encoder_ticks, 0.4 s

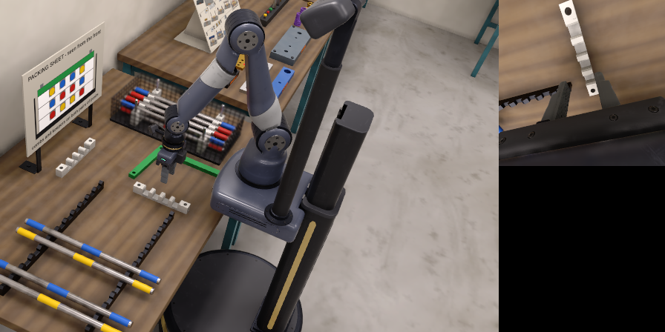R joints -31 30 120 1 30 30, 316 156 930, 0 1 -100, 1 -100 -1, 40. Torso joints 573. Base. Camera -166 1386 2137, 14 -76 -64, -91 -35 21
1696,2388,3412,2054,2389,2390,40,573,0,0,2048

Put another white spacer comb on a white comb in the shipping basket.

1716,2557,3392,2056,2240,2361,40,573,0,0,2048
